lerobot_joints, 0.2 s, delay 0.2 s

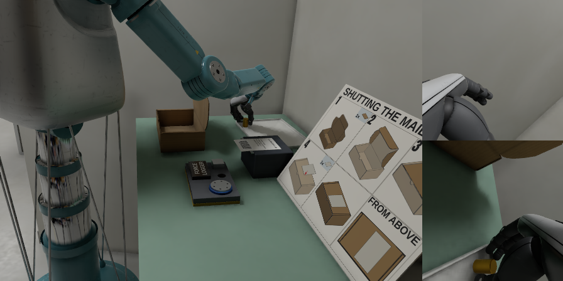R joints 31 28 -15 61 69 -61 -100, 551 -310 30, 41 -9 -91, 20 98 -1, 34, tips 15 23 124, 21 71 125, 4 72 125. L joints -26 10 12 113 126 -44 -18, 350 193 228, 31 -93 18, -94 -33 -11, 96, tips 15 12 123, 21 -106 124, 4 -106 125. Torso joints 435. Base. Camera -529 -870 476, 77 50 -40, 56 -83 4
{"right_j1.pos": 31.0, "right_j2.pos": 28.1, "right_j3.pos": -15.5, "right_j4.pos": 60.6, "right_j5.pos": 69.3, "right_j6.pos": -60.8, "right_j7.pos": -100.1, "right_grip.pos": 35, "right_thumb_x.pos": 15.3, "right_thumb_y.pos": 23.1, "right_thumb_z.pos": 124.0, "right_index_x.pos": 21.2, "right_index_y.pos": 71.3, "right_index_z.pos": 124.7, "right_middle_x.pos": 4.2, "right_middle_y.pos": 72.0, "right_middle_z.pos": 124.8, "left_j1.pos": -25.6, "left_j2.pos": 9.6, "left_j3.pos": 11.8, "left_j4.pos": 112.9, "left_j5.pos": 126.2, "left_j6.pos": -43.5, "left_j7.pos": -17.8, "left_grip.pos": 100, "left_thumb_x.pos": 15.1, "left_thumb_y.pos": 11.9, "left_thumb_z.pos": 123.1, "left_index_x.pos": 21.2, "left_index_y.pos": -105.6, "left_index_z.pos": 124.2, "left_middle_x.pos": 4.1, "left_middle_y.pos": -106.2, "left_middle_z.pos": 125.3, "t1.pos": 435.0, "forward.pos": 0.0, "left.pos": 0.0, "turn_left.pos": 0.0}

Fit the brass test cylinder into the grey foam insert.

{"right_j1.pos": 30.9, "right_j2.pos": 28.1, "right_j3.pos": -15.5, "right_j4.pos": 60.6, "right_j5.pos": 69.3, "right_j6.pos": -60.8, "right_j7.pos": -100.0, "right_grip.pos": 14, "right_thumb_x.pos": 15.4, "right_thumb_y.pos": 33.0, "right_thumb_z.pos": 123.9, "right_index_x.pos": 21.2, "right_index_y.pos": 63.9, "right_index_z.pos": 124.7, "right_middle_x.pos": 4.2, "right_middle_y.pos": 64.1, "right_middle_z.pos": 124.7, "left_j1.pos": -25.6, "left_j2.pos": 9.6, "left_j3.pos": 11.8, "left_j4.pos": 112.9, "left_j5.pos": 126.2, "left_j6.pos": -43.5, "left_j7.pos": -17.8, "left_grip.pos": 100, "left_thumb_x.pos": 15.1, "left_thumb_y.pos": 11.9, "left_thumb_z.pos": 123.1, "left_index_x.pos": 21.2, "left_index_y.pos": -105.6, "left_index_z.pos": 124.3, "left_middle_x.pos": 4.1, "left_middle_y.pos": -106.1, "left_middle_z.pos": 125.3, "t1.pos": 435.0, "forward.pos": 0.0, "left.pos": 0.0, "turn_left.pos": 0.0}
